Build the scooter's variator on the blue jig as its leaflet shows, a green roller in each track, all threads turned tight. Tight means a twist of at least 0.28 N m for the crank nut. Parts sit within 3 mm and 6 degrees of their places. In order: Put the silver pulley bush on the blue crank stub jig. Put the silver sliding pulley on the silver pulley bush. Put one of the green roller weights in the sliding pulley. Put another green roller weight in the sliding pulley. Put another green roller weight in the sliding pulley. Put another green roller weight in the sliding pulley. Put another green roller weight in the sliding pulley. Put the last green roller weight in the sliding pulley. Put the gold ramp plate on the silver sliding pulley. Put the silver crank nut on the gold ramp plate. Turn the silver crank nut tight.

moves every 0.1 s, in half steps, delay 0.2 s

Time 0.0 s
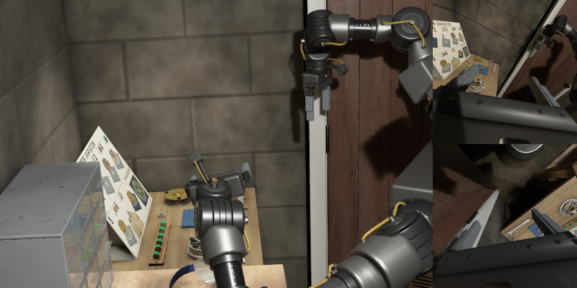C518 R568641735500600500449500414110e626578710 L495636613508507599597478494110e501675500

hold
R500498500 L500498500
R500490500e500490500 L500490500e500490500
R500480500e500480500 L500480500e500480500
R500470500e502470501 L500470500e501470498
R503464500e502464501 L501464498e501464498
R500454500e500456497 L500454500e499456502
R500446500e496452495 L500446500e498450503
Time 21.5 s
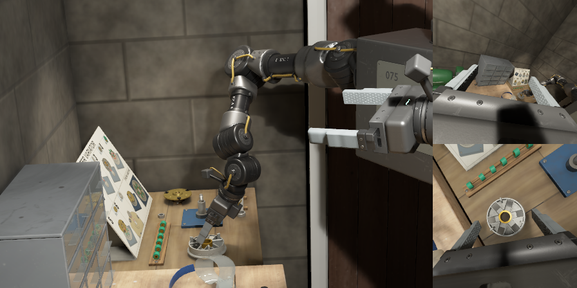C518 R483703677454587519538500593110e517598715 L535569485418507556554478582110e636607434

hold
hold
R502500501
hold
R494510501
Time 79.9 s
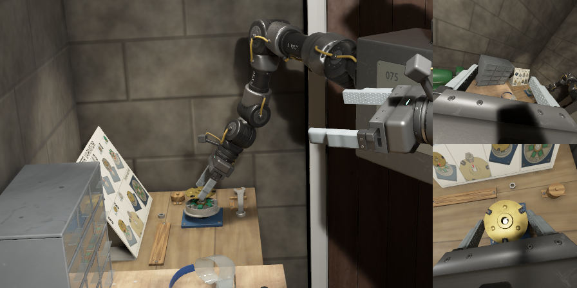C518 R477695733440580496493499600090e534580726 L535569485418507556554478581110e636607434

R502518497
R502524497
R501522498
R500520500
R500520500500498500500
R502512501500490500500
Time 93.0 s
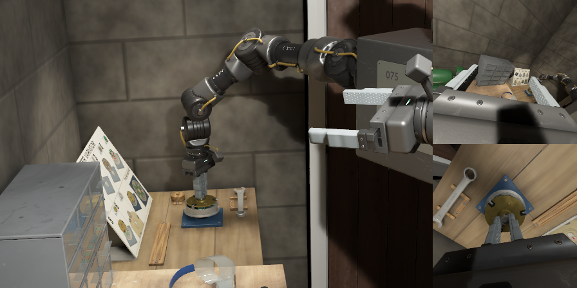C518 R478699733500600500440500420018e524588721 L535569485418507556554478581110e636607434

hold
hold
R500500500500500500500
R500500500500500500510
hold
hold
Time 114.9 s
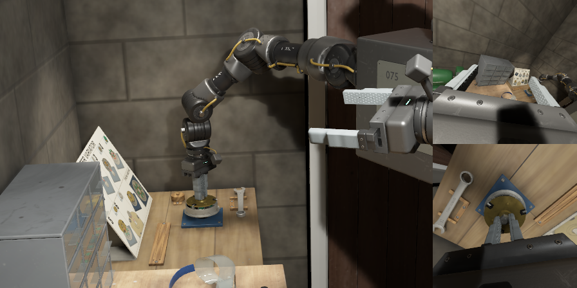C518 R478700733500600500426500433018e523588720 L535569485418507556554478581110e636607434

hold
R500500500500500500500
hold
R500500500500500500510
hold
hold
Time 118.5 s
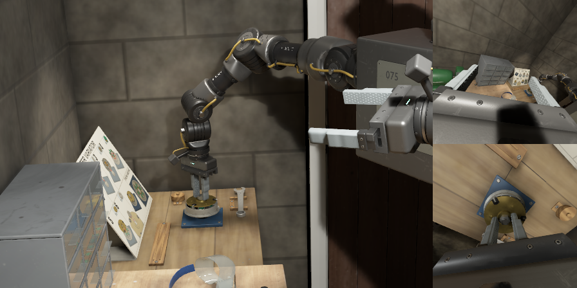C518 R478700733500600500423500564028e523587720 L535569485418507556554478581110e636607434

hold
hold
hold
R500500500500502500472
hold
hold
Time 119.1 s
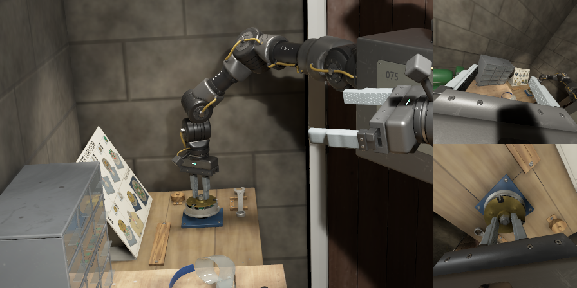C518 R478700733500600500414500551028e523587720 L535569485418507556554478581110e636607434

hold
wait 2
R500500500500524500500
R500500500500566500500
R500500500500600500500
R500500500500614500500
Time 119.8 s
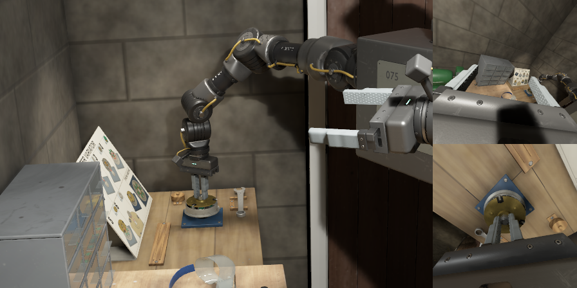C518 R478700733500600500417500555018e523588720 L535569485418507556554478581110e636607434

R500500500500616500500
R500500500500616500500
R500500500500614500500
R501500498500616500500
R501500498500616500500
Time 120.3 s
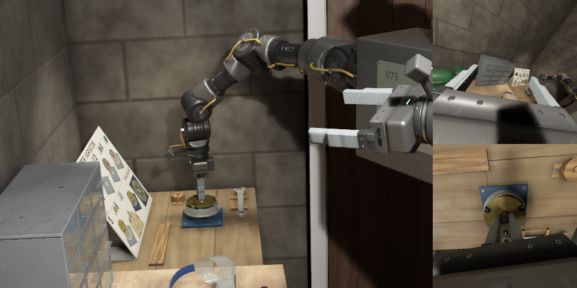C518 R478700733500600500505500600018e523588720 L535569485418507556554478581110e636607434

R501500498500616500500
R501500498500616500500
R501500498500616500500
R501500498500616500500
R501500498500616500500
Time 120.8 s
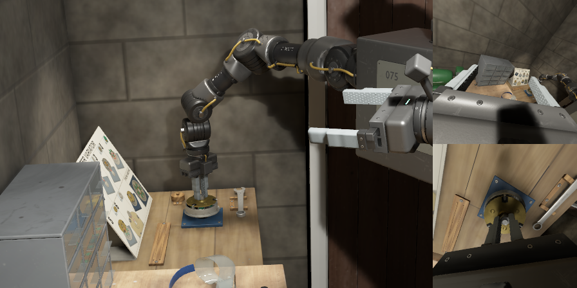C518 R478700733500600500587500549018e523588720 L535569485418507556554478581110e636607434

R501500498500618500500
R501500498500616500500
R501500498500616500500
R498500499500616500500
R498500499500616500500
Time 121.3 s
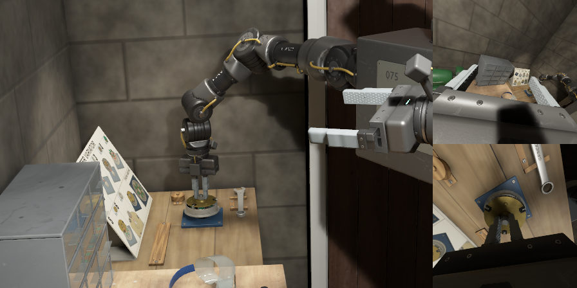C518 R478700733500600500589500454018e523588720 L535569485418507556554478581110e636607434

R498500499500616500500
R498500499500608500500
R498500499500590500500
R500500500500562500500
R500500500500532500500
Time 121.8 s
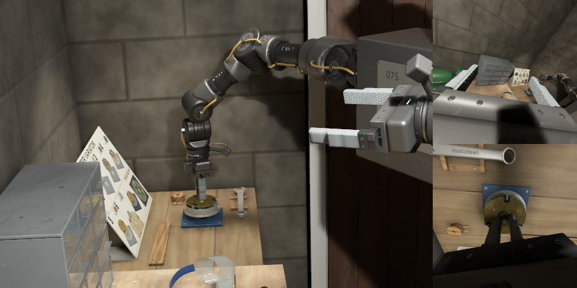C518 R478700733500600500520500402018e523588720 L535569485418507556554478581110e636607434

hold
R500500500500506500500
hold
R500500500500506500512
hold
R500500500500504500500
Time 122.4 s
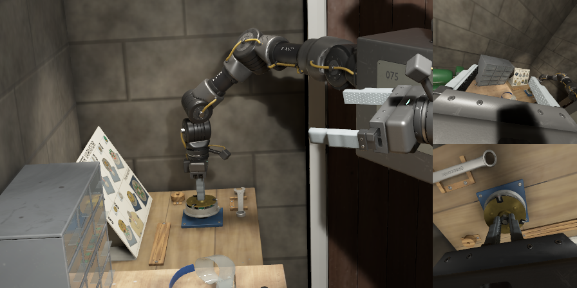C518 R478700733500600500494500400018e523588720 L535569485418507556554478582110e636607434

hold
R501494498500500500540
R504468495
R511436489
R530420470
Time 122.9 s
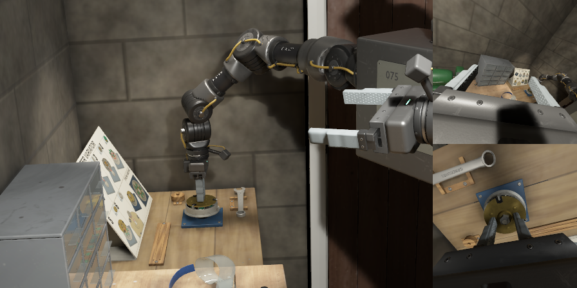C518 R478700733500600500492500400044e523588720 L535569485418507556554478582110e636607434

R555426449
R565436439
R561446441
R547460455
R530474470
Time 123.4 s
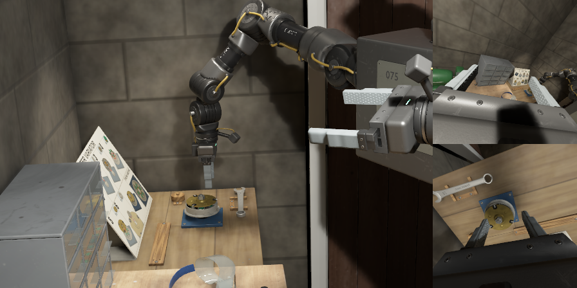C518 R489682722500600501492501400070e529562720 L535569485418507556554478581110e636607434

R514488485
hold
hold
hold
hold
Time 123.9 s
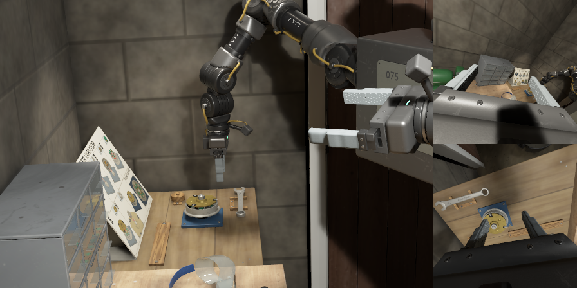C518 R494677717500600500492500400070e531557720 L535569485418507556554478581110e636607434

hold
hold
hold
hold
hold
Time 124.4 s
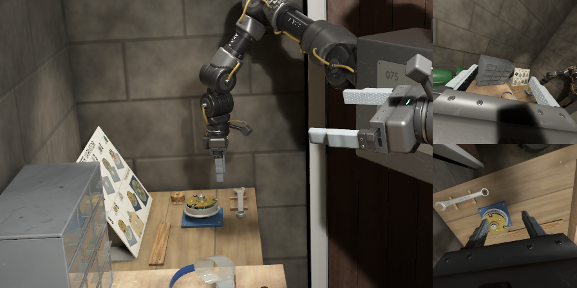C518 R494677717500600500492500400070e531557720 L535569485418507556554478581110e636607434

hold
hold
hold
hold
hold
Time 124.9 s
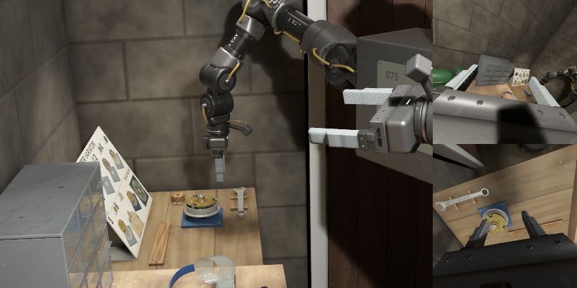C518 R494677717500600500493500400070e531557720 L535569485418507556554478581110e636607434

done
